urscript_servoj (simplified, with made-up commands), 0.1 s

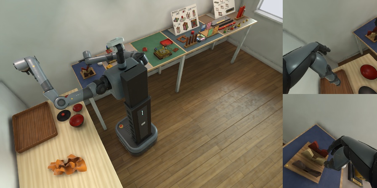R joints 70 13 -63 76 32 -88 80, 646 100 111, -1 -1 -100, 99 -15 -1, 33, tips 17 22 124, 26 71 125, 6 71 125, -13 40 67. L joints -13 93 55 93 95 -95 3, 432 569 417, 0 0 -100, -100 0 0, 96, tips 17 13 122, 29 -106 123, 6 -107 125, -18 -107 121. Torso joints 596. Base. Camera -844 461 1300, 52 -36 -78, -62 -78 -5
right: servoj([1.2195, 0.2270, -1.1080, 1.3344, 0.5515, -1.5345, 1.3895])
right: rq_move(168)
right: set_thumb([0.017, 0.022, 0.124])
right: set_index([0.026, 0.071, 0.125])
right: set_middle([0.006, 0.071, 0.125])
right: set_ring([-0.013, 0.040, 0.067])
left: servoj([-0.2247, 1.6307, 0.9540, 1.6180, 1.6596, -1.6584, 0.0513])
left: rq_move(0)
left: set_thumb([0.017, 0.013, 0.122])
left: set_index([0.029, -0.106, 0.123])
left: set_middle([0.006, -0.107, 0.125])
left: set_ring([-0.018, -0.107, 0.121])
set_torso([0.596])
set_base([0.000, 0.000, 0.0000])

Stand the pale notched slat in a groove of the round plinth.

right: servoj([1.2115, 0.2271, -1.1118, 1.3332, 0.5435, -1.5237, 1.3929])
right: rq_move(167)
right: set_middle([0.006, 0.072, 0.125])
left: servoj([-0.2245, 1.6304, 0.9537, 1.6164, 1.6601, -1.6583, 0.0501])
set_base([0.000, 0.000, -0.0004])
